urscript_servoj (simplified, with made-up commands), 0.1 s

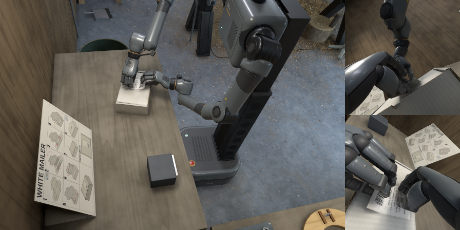R joints 61 52 -93 99 64 -22 6, 548 -61 95, 3 0 -100, 45 89 1, 18, tips 15 31 123, 25 65 124, 6 65 125, -14 65 121. L joints 17 21 -76 75 -90 -65 127, 479 -62 110, 84 -18 -51, -50 11 -86, 22, tips 17 -25 124, 25 -63 124, 6 -63 124, -14 -64 120. Torso joints 788. Base. Camera 560 927 1105, -16 -59 -79, -99 13 10
right: servoj([1.0616, 0.9057, -1.6162, 1.7244, 1.1178, -0.3834, 0.1127])
right: rq_move(208)
right: set_thumb([0.015, 0.031, 0.123])
right: set_index([0.025, 0.065, 0.124])
right: set_middle([0.006, 0.065, 0.125])
right: set_ring([-0.014, 0.065, 0.121])
left: servoj([0.2996, 0.3628, -1.3319, 1.3016, -1.5621, -1.1390, 2.2240])
left: rq_move(197)
left: set_thumb([0.017, -0.025, 0.124])
left: set_index([0.025, -0.063, 0.124])
left: set_middle([0.006, -0.063, 0.124])
left: set_ring([-0.014, -0.064, 0.120])
set_torso([0.788])
set_base([0.000, 0.000, 0.0000])

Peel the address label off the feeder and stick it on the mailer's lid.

right: servoj([1.0470, 0.8962, -1.6246, 1.7105, 1.1175, -0.3720, 0.1082])
right: rq_move(197)
right: set_thumb([0.021, 0.027, 0.125])
right: set_index([0.025, 0.065, 0.125])
right: set_ring([-0.015, 0.066, 0.121])
left: servoj([0.2909, 0.3703, -1.3347, 1.3175, -1.5642, -1.1432, 2.2171])
left: set_thumb([0.017, -0.026, 0.124])
set_base([0.000, 0.000, 0.0004])
